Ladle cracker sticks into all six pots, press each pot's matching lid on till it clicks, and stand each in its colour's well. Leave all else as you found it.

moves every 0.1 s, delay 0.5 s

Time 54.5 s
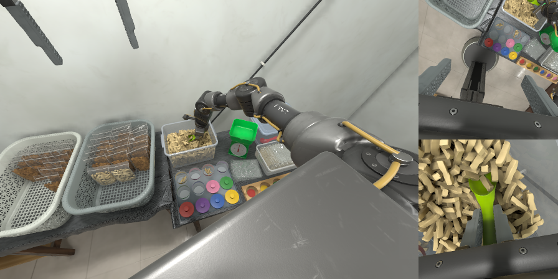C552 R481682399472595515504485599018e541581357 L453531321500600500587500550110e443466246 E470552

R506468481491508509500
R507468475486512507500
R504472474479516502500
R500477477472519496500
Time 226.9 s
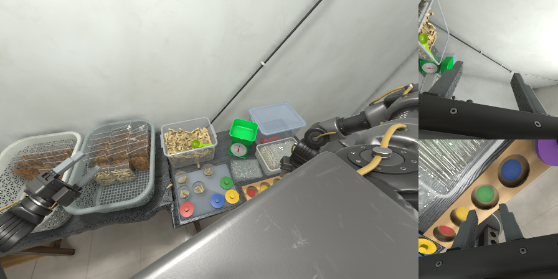C552 R588684333499600495597499474034e626565329 L409607313550500587500400500075e399636206 E470552

R443502485
R443503485501500500500
R445504484
R445504484502500500500
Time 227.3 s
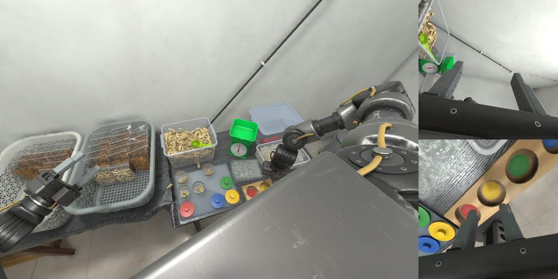C552 R565685327499600495597499474034e613574339 L409607313550500587500400500075e399636206 E470552

R445504485
R445504484502500499500e429518510
R447504485502500499500e431516504
R455504487502500500500e441512499
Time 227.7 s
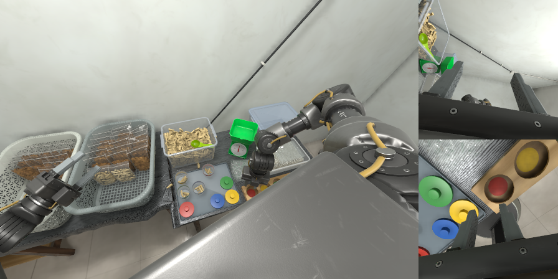C552 R545685321499600495597500474034e591584349 L409607313550500587500400500075e400636206 E470552

R469503490
R483501495501500500500
R493501498
hold
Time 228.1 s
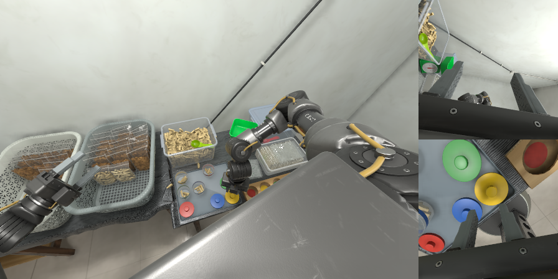C552 R523687315499600498597500474034e563592353 L409607313550500587500400500075e399636206 E470552

hold
hold
R501507500
R502516500
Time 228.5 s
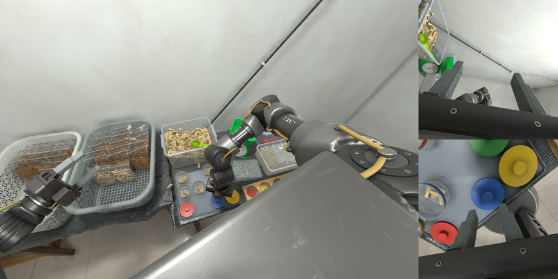C552 R511688312500600500597500474034e551594352 L409607313550500587500400500075e400636206 E470552

R502526500
R502532501
R501531500
R500525500
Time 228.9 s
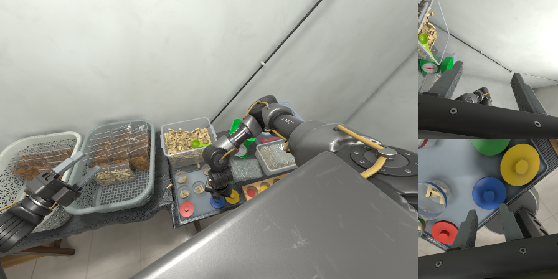C552 R511689312500600500597500474034e552595352 L409607313550500587500400500075e400636206 E470552

R499517500
R500510500
R500504500
hold
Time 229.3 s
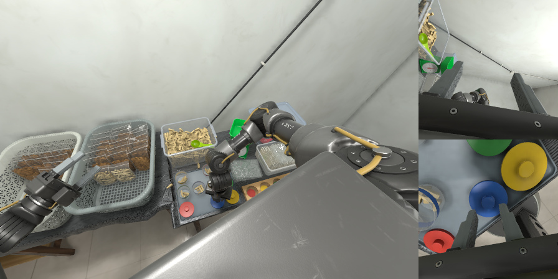C552 R512701312500600500597500474034e554602348 L409607313550500587500400500075e399636206 E470552

hold
R500500500500500500466
hold
hold
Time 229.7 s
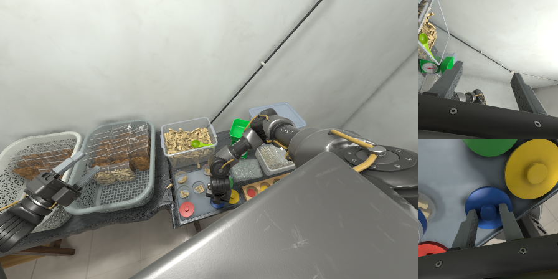C552 R511706312500600500597500474034e554604346 L409607313550500587500400500075e400636206 E470552

hold
hold
hold
R500499500
R501493500
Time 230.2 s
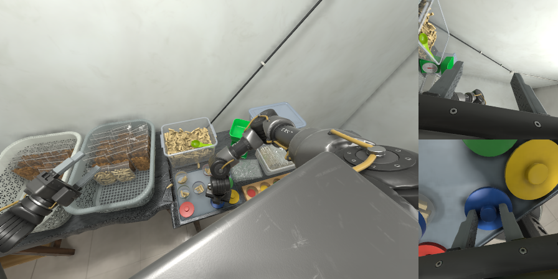C552 R511706312500600500597500474023e554605346 L409607313550500587500400500075e400636206 E470552

R501486500
R500474500e497485510
R498464500
R492462503
R483467506
